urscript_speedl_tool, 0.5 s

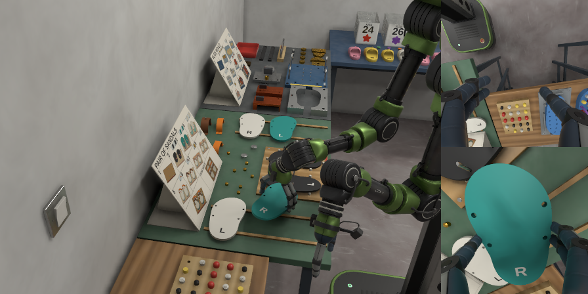R 194 1059 1246, -5 100 -2, 73 2 -68, 109, tips 0 -62 145, 12 64 147, -12 64 147. L 261 908 832, 0 100 0, -44 0 -90, 82, tips 0 51 146, 12 -47 147, -12 -49 147. Base. Camera 1139, 0 56 83, 100 0 0

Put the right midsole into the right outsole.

speedl(in_tool([0.164, -0.057, -0.030, 0.03, -0.33, 1.50]), a=5) # right
rq_move(64) # right
set_thumb([0.000, 0.000, 0.000]) # right
set_index([0.000, 0.000, 0.000]) # right
set_middle([0.000, 0.000, 0.000]) # right
speedl(in_tool([0.000, 0.000, 0.000, 0.00, 0.00, 0.00]), a=5) # left
rq_move(171) # left
set_thumb([0.000, -0.034, 0.000]) # left
set_index([0.000, 0.033, 0.000]) # left
set_middle([0.000, 0.034, 0.000]) # left
set_base([0.000, 0.000, 0.000])
